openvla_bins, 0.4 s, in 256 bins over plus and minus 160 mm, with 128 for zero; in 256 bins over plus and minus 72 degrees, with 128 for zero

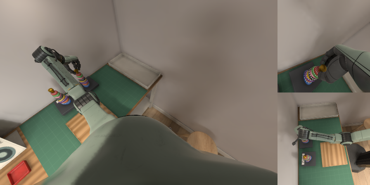R -493 -174 776, 1 54 84, 13 -83 54, 28, tips 19 31 149, 31 77 150, 8 78 150, -14 51 67. Base. Camera 780, 0 -54 -84

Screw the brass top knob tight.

128 128 128 128 95 77 67 128 130 128 128 130 128 128 128 128 129 125 135 128 128 128
